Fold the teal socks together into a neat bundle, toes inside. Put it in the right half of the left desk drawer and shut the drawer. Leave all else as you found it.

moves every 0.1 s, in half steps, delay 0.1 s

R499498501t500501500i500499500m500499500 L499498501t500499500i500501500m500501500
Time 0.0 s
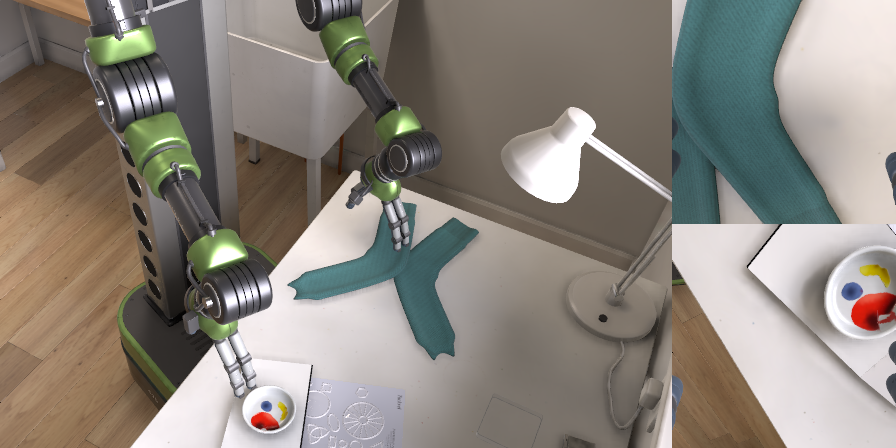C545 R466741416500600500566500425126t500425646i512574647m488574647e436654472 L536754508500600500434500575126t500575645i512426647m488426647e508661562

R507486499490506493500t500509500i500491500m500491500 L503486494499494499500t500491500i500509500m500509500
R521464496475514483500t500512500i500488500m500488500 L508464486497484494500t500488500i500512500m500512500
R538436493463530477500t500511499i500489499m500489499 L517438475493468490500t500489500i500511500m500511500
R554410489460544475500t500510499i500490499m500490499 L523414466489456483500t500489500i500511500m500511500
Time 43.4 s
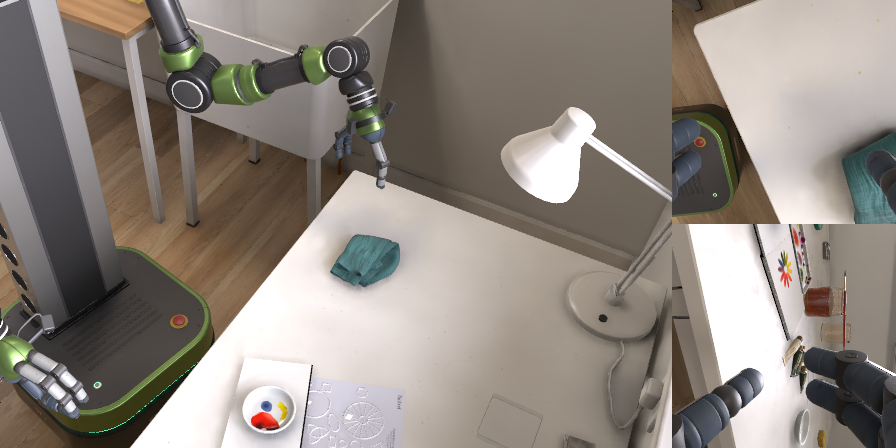C545 R415742394581539456534408482026t500478646i512521646m488521647e344718495 L529740534500600500560500420105t500562646i512439646m488439647e441715570

R550554610493500488500 L528500377
R548554611493500488500 L525500376
R548554611493500488500 L523498388
R548554611494498489500 L518500404
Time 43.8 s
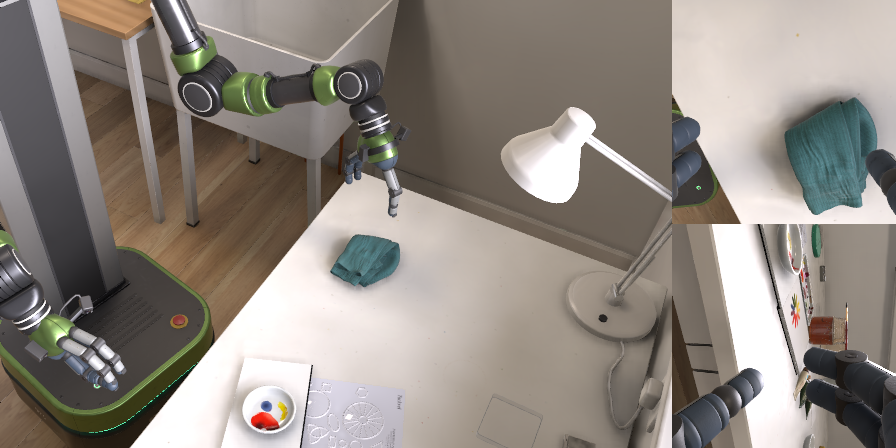C545 R425751413583532454528405485026t500478646i512521646m488521647e335716508 L534740513500600500560501420105t500562646i512439646m488439647e449711562

R548554611494498489500 L512498439
R550554610495498486500
R550552610495498486500 L501498494
R549554613493498488500
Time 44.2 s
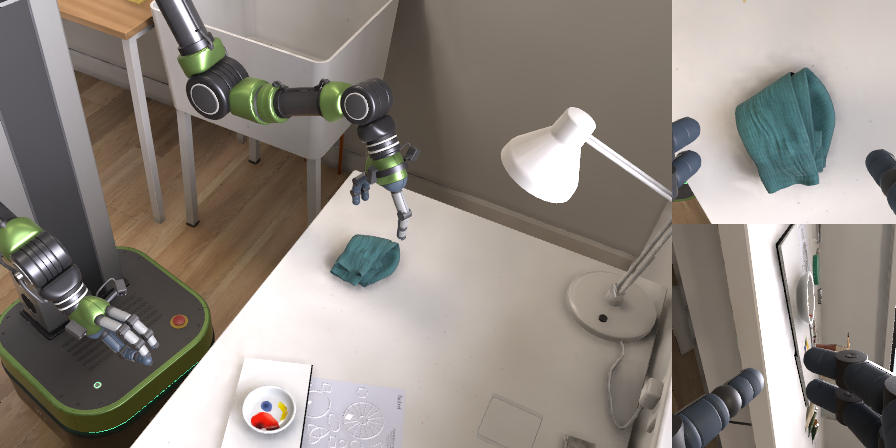C545 R434760432585524453522403489026t500478646i512521646m488521647e324714510 L537740500500600500560500420105t500562646i512439646m488439647e454708555

R551554612494498489500
R551554612494500489500
R551554609496500488500
R550552610496498488500
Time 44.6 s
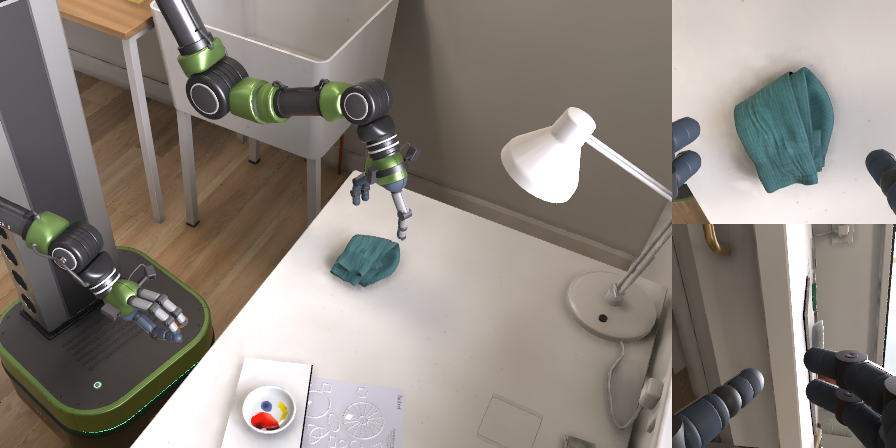C545 R443770451586516453515401493026t500478646i512521646m488521647e319714501 L537740500500600500561500420105t500562646i512439646m488439647e454708556

R550554610494498489500
R554554609494498489500
R563554598494500485500
R573552581494500485500
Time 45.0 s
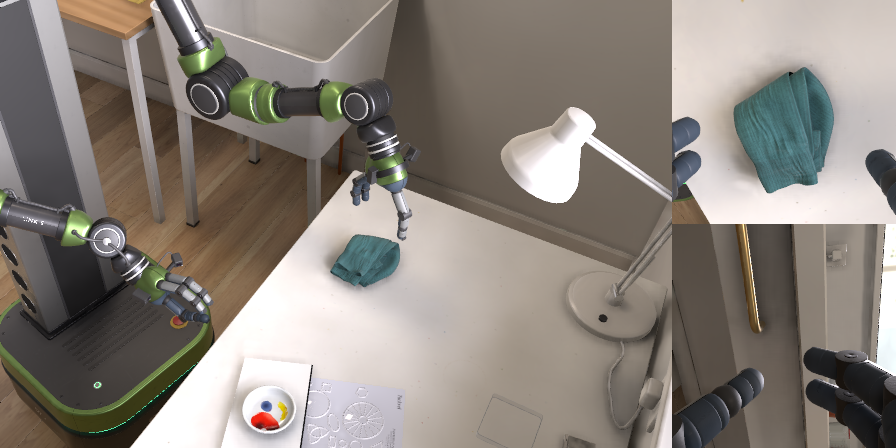C545 R452780471588509452508400497026t500478646i512521646m488521647e328717492 L537740500500600500561500420105t500562646i512439646m488439647e454708556

R576542541494500485500
R571530505493498488500
R546518488
R522508489
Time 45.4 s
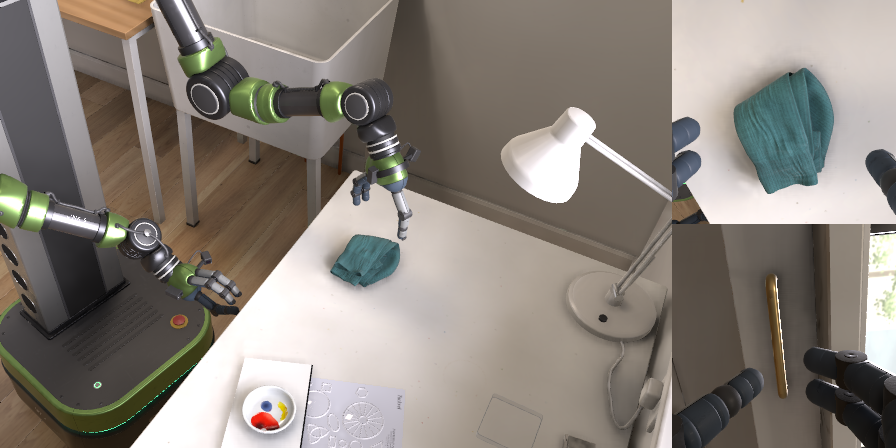C545 R464787480588499452499400501026t500478646i512521646m488521647e349718494 L537740500500600500561500420105t500562646i512439646m488439647e454708556

hold
R499498498502500499500
hold
hold
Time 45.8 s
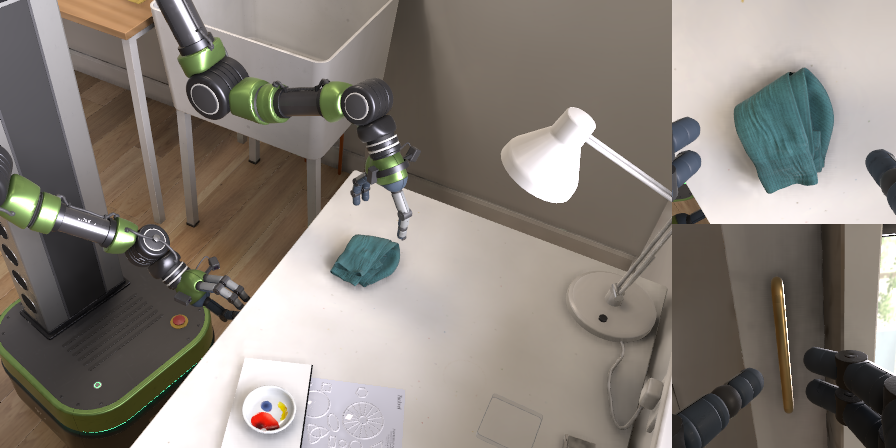C545 R468788479588497453497400502026t500478646i512521646m488521647e353718494 L537740500500600500561500420105t500562646i512439646m488439647e454708556

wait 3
R497498500 L497496500
R496498498
hold
hold
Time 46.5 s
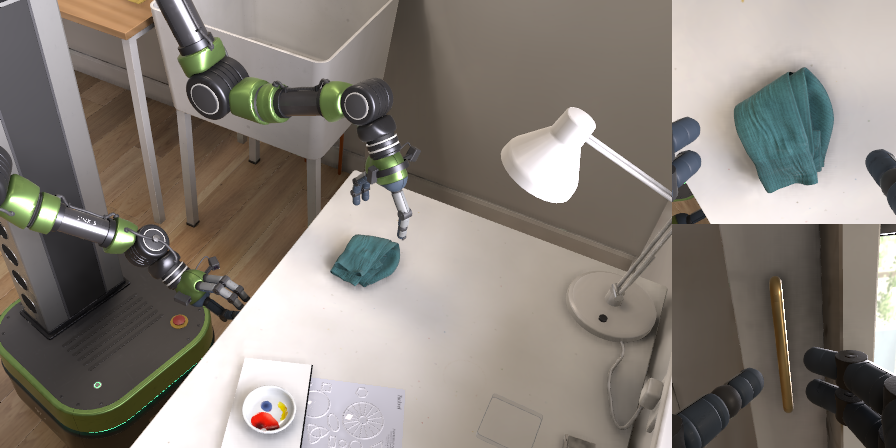C545 R468788478588497453497400501026t500478646i512521646m488521647e352718494 L537740500500600500561500420105t500562646i512439646m488439647e454708556

hold
R519500488 L487526492
R539502478 L476554485500498500500
R552500473499502498500 L468582477
R548502474 L469590476
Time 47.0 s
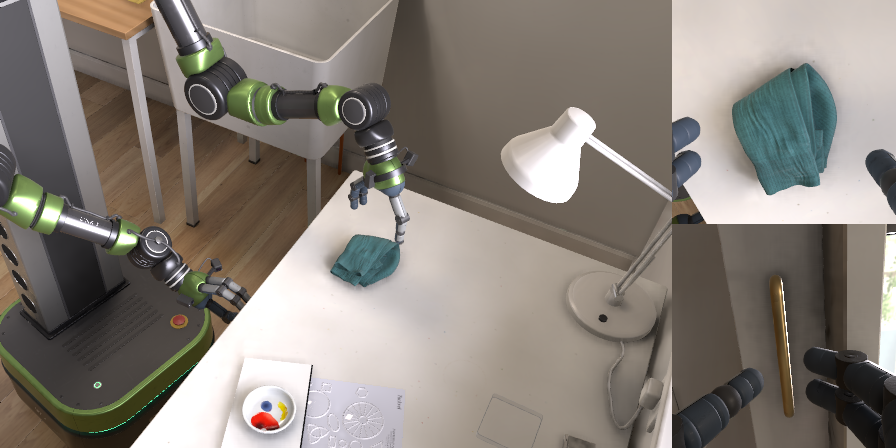C545 R469788477588497453497400501026t500478646i512521646m488521647e355717494 L536743499500600500561500420105t500562646i512439646m488439647e452708556

R544500475 L476590481
R537500480 L484580489
R525498486 L489562496
L494544499
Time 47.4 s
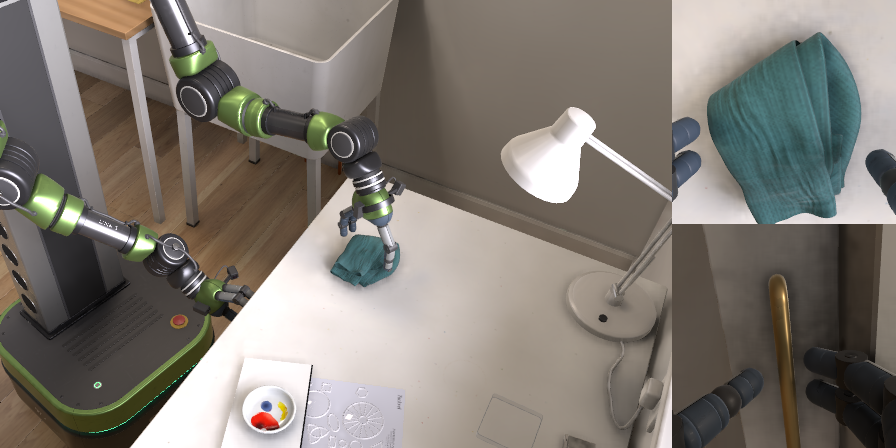C545 R479789472588496452496400502026t500478646i512521646m488521647e365716495 L531760495500600500561500421105t500562646i512439646m488439647e448710556

L497522500
hold
hold
hold
